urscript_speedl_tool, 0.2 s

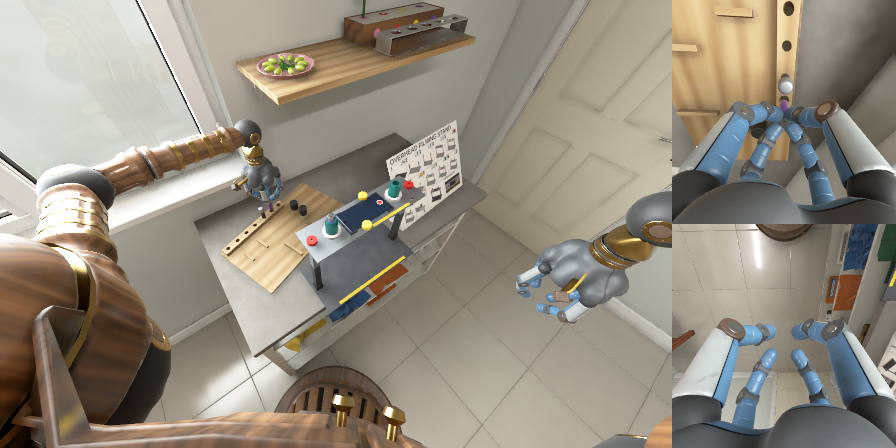R 481 557 221, 0 100 0, 19 0 98, 38, tips 0 -29 179, 28 0 179, 0 29 178, -28 0 179. L -270 704 676, 0 100 0, -98 0 -21, 11, tips 0 15 176, 15 0 176, 0 -15 176, -15 0 176. Base. Camera 807, 0 79 61, 100 0 0

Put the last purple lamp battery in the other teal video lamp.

speedl(in_tool([0.000, 0.000, 0.000, 0.00, 0.00, 0.00]), a=5) # right
rq_move(205) # right
set_thumb([0.000, 0.000, 0.000]) # right
set_index([0.000, 0.000, 0.000]) # right
set_middle([0.000, 0.000, 0.000]) # right
set_ring([0.000, 0.000, 0.000]) # right
speedl(in_tool([0.061, -0.053, -0.021, 0.00, 0.00, 0.00]), a=5) # left
rq_move(255) # left
set_thumb([0.000, 0.000, 0.000]) # left
set_index([0.000, 0.000, 0.000]) # left
set_middle([0.000, 0.000, 0.000]) # left
set_ring([0.000, 0.000, 0.000]) # left
set_base([0.000, 0.000, 0.00])
